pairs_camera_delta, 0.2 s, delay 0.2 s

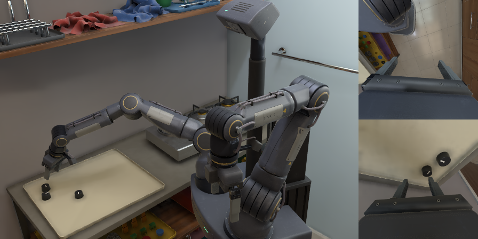R -557 233 1653, -35 75 56, -40 42 -81, 55. L 114 209 959, 5 90 44, 30 40 -86, 110. Base. Camera 1781, -5 -90 -44

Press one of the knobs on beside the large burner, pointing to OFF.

R: position x=-31 y=+22 z=-8 rotation rx=-0.2 ry=-0.5 rz=+0.3 | L: position x=+0 y=+0 z=+0 | base forward=+0 left=+0 turn_left=+0.0
